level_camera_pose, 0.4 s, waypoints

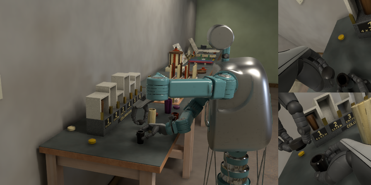R 17 585 1394, -79 37 -48, -52 0 85, 33, tips 16 22 124, 22 70 125, 4 70 125. L 12 496 1377, 0 100 0, 83 0 55, 31, tips 16 -23 124, 21 -70 125, 4 -69 125. Base. Camera 612, 0 25 97, 100 -1 0
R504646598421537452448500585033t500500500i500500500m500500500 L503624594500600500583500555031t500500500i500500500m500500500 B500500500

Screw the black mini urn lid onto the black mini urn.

R504646598421537452448500585018t500515496i499492498m500494498 L503625596500600500563500578016t500489498i500508498m500503499
